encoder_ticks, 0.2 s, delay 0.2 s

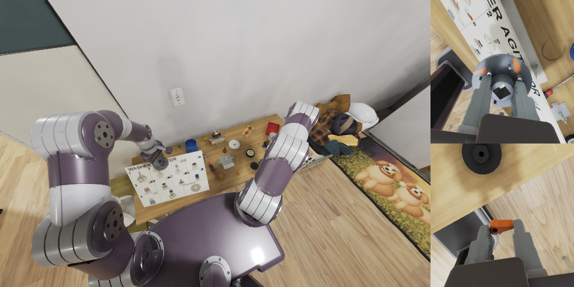R joints 55 54 24 104 -4 -2 -32, 241 -452 109, 1 0 -100, -33 -94 0, 28. L joints -13 20 27 99 0 33 58, 422 105 315, 1 0 -100, 71 -70 1, 28. Torso joints 866. Base. Camera 1 -30 952, 54 -21 -82, -37 -93 0
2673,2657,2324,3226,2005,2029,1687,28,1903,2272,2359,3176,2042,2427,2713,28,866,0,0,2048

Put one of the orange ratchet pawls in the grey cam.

2673,2646,2334,3233,2022,2021,1669,22,1909,2264,2362,3185,2046,2422,2704,19,866,2,47,2048
